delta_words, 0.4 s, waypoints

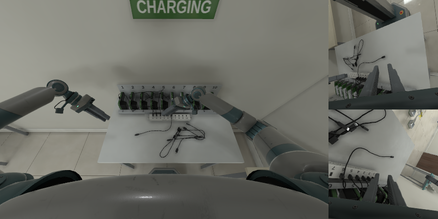R 6 635 390, -70 71 -7, -67 -69 -29, 25. L -352 583 326, 55 82 -15, -83 55 0, 27. Base. Head 0 56. Camera 804, 0 83 56, 100 0 0

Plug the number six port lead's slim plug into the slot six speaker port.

R left 72 down 4 near 30 tipnear 24 cw 22 tipright 3 L right 0 B500500500
